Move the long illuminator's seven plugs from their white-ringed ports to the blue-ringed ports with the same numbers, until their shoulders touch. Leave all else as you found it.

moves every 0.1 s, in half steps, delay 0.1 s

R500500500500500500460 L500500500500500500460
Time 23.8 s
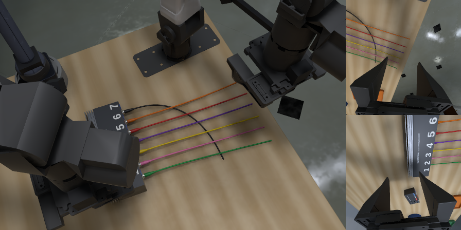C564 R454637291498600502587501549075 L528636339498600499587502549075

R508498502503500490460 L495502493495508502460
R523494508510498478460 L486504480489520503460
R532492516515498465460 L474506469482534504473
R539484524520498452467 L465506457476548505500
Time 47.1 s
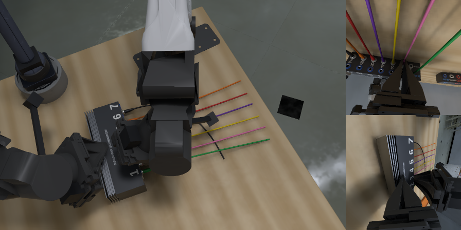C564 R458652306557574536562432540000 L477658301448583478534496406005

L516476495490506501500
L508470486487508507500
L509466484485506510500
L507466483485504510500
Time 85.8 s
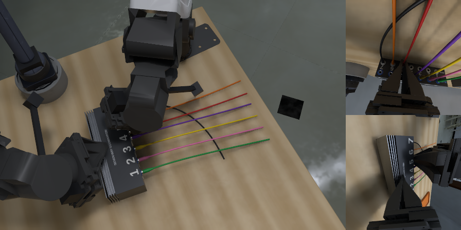C564 R458652306557574536562432540000 L469659318448583479534498406006

L557522541513494477500
L549514532510498483500
L534496512500502491500
L517478494492506502500
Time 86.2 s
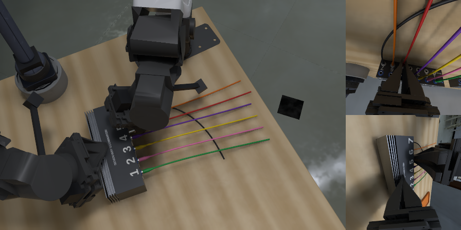C564 R458652306557574536562432540000 L472659319450584479535498406006

L512468484486506508500
L509462475482504511500
L503462474
L498468478
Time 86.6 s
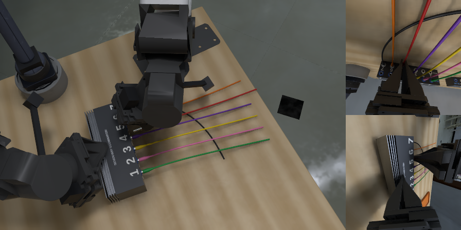C564 R458652306557574536562432540000 L475658319449583477535496406006

hold
hold
L494484499501502503500
L490484506505500503500
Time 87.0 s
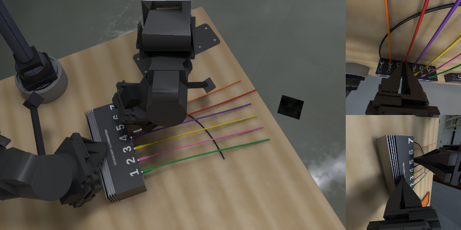C564 R458652306557574536562432540000 L475656317448582476534494406006

L489480508506500501500
L487476507506500501500
L489476503
L489476499503500502500
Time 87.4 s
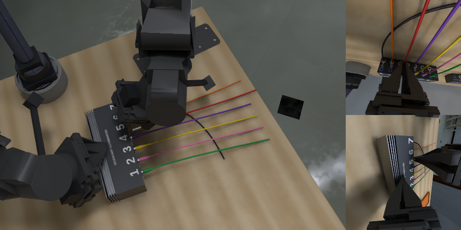C564 R458652306557574536562432540000 L474655318448582478534497406006

L490478497502500501500
hold
hold
hold
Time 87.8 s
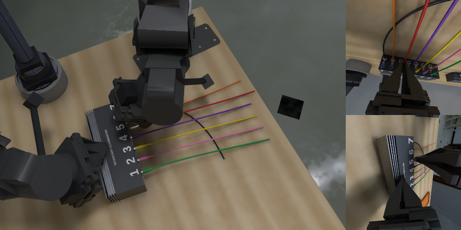C564 R458652306557574536562432540000 L473654318447583479533497406006

hold
hold
L496488495
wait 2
L496490495496504503500
L496492495494506506500
L494492494493508508500
L491492495494508510500
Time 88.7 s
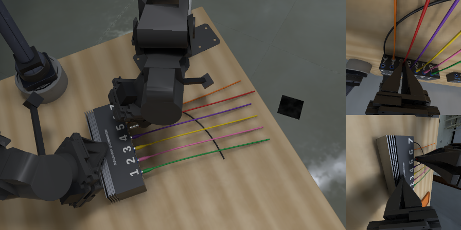C564 R458652306557574536562432540000 L473653319447582479533498406006

L486490497496508511500
L484488496496506511500
L481488489495502509500
L476484482492500507500
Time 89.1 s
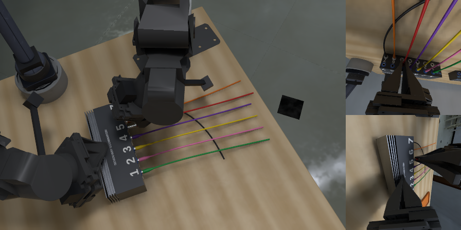C564 R458652306557574536562432540000 L472653318445581479531497405006

L461472471485502510500
L448460462480506516500
L446456461
L452456464478506519500
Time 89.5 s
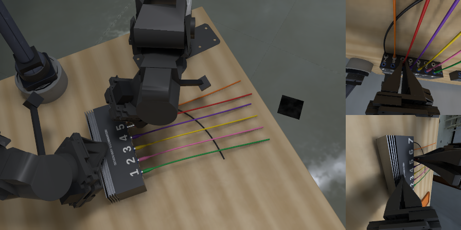C564 R458652306557574536562432540000 L471653318445581480531497405006

hold
hold
hold
R337680475468506590500 L432438446471512532500
R336694474464506592500 L405422428465518542500
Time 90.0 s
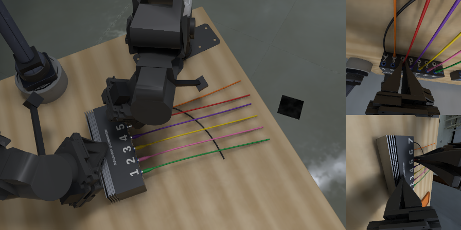C564 R458652306557574536562432540000 L470653318446581479531497405006

R337696472 L392414423461522545500
R338696470462506591500 L385410424459524548500
L388408425
L400412430462524547500
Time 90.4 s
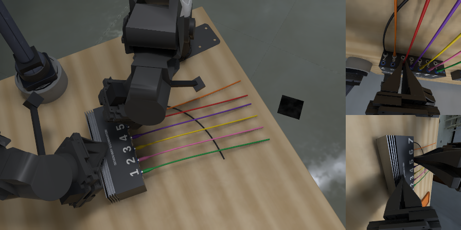C564 R458652306557574536562432540000 L468653317446581479531496405006

L420432446469520538500
R338692470 L443456463478514527500
R339678471469506588500 L466474479487508515500
R341664472472506585500 L491492492495502504500
R341660472474506586500 L508502507503498495500
L522510515507494488500
L514506508505496491500
R338664473474506586500 L504500500500498496500
R337664475 L501498498499498497500
L499498497
hold
hold
L501498498499498497510
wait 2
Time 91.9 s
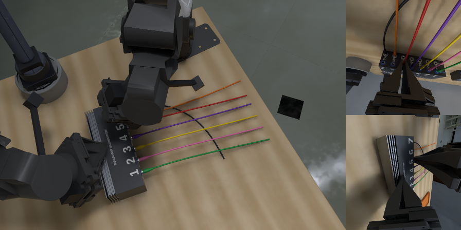C564 R458652306557574536562432540000 L468653318447582479532497405010

hold
L500490500
L500478504501498498500
L504466505
L512454502497498496500
L512452507497496496500
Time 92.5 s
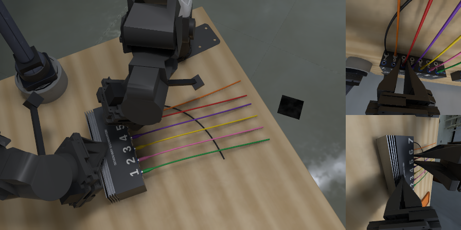C564 R458652306557574536562432540000 L468653318447582480532498405016

L508468523499494497500
L499484534
L492496530498496499500
L489514524498496499500
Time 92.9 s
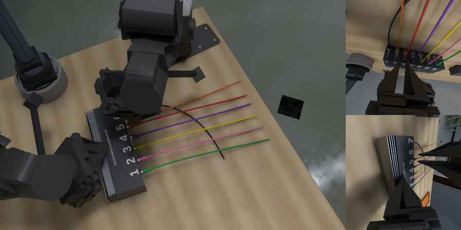C564 R458652306557574536562432540000 L469646319447582477533496406016

L489538519
L492554509
L494558499501496498500
L494554494
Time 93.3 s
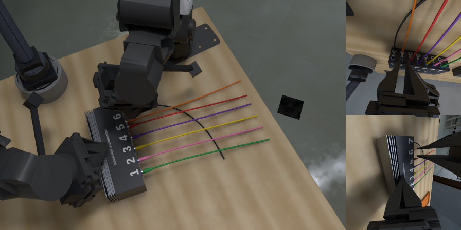C564 R458652306557574536562432540000 L467650323447582478533497406016

L494548494501498498500
L494540499502498497500
L496532503502498497500
L499526506
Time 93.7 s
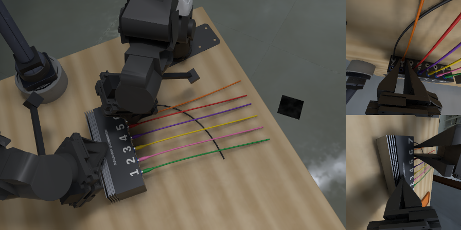C564 R458652306557574536562432540000 L466656323447582479533498406016

L502520505502498497500
hold
hold
hold
